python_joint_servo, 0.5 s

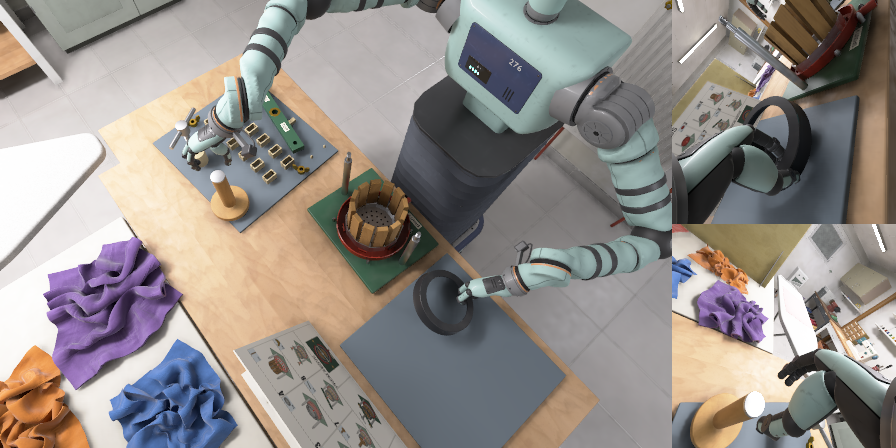R joints 96 45 -82 59 91 -88 97, 689 -241 206, 0 0 -100, 84 -54 0, 50, tips 13 8 105, 20 70 106, 5 71 105. L joints -4 55 -1 125 69 -66 12, 401 322 31, 18 5 -98, -83 54 -12, 0, tips 14 -33 104, 18 -42 100, 4 -42 98. Torso joints 276. Base. Camera 800 266 952, -28 -28 -92, -77 64 4
right.servo_j([1.668, 0.778, -1.431, 1.025, 1.591, -1.536, 1.701])
right.gripper.move(0.050)
right.move_thumb(0.013, 0.008, 0.105)
right.move_index(0.020, 0.070, 0.106)
right.move_middle(0.005, 0.071, 0.105)
left.servo_j([-0.070, 0.961, -0.016, 2.188, 1.212, -1.154, 0.209])
left.gripper.move(0.000)
left.move_thumb(0.014, -0.033, 0.104)
left.move_index(0.018, -0.042, 0.100)
left.move_middle(0.004, -0.042, 0.098)
torso.move(0.276)
base.move(0.000, 0.000, 0.000)

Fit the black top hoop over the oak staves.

right.servo_j([1.669, 0.780, -1.431, 1.027, 1.592, -1.537, 1.702])
right.move_thumb(0.012, 0.007, 0.105)
right.move_index(0.020, 0.071, 0.106)
left.servo_j([-0.023, 1.152, 0.085, 2.285, 1.402, -1.232, 0.363])
left.move_thumb(0.018, -0.066, 0.084)
left.move_index(0.016, -0.027, 0.091)
left.move_middle(0.004, -0.032, 0.091)
